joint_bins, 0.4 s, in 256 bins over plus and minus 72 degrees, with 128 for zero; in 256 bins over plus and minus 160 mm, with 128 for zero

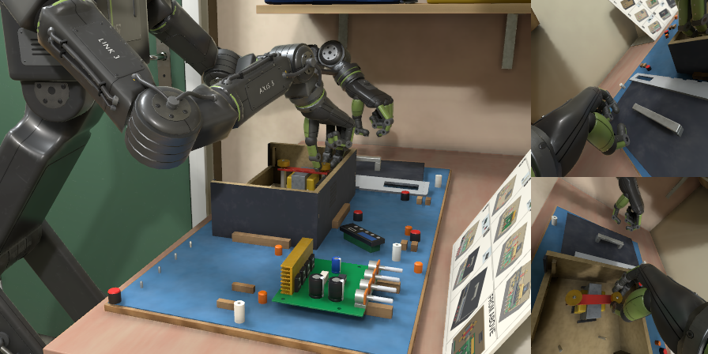R joints 47 24 -59 101 45 -68 12, 475 1 91, 0 0 -100, 65 76 0, 16, tips 15 31 124, 24 61 126, 6 63 125, -10 40 62, -21 40 56. L joints 34 37 -26 82 66 -59 -29, 582 241 86, 13 -12 -98, -75 63 -17, 11, tips 18 -28 106, 18 -66 108, 6 -43 74, -10 -40 66, -22 -39 60. Torso joints 444. Base. Camera 500 -1087 390, -12 95 -29, 99 12 -1

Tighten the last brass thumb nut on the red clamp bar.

133 130 126 120 151 135 97 87 128 114 130 129 140 129 128 139 129 128 128 131 128 128 130 128 128 128 128 128 128 128 30 128 128 128 128 128 128 128 128 128 128 128 128 128 128 128 128 128 128 128
